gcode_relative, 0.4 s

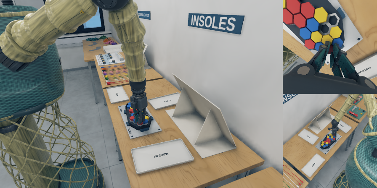R 559 -303 70, 0 0 -100, 48 -88 0, 13. Base. Camera 329 -1034 641, 28 84 -47, 94 -34 -4

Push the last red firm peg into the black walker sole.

G91 G1 X-0.2 Y0.5 Z41.4 A0.2 B-0.1 C0.0 S52.9
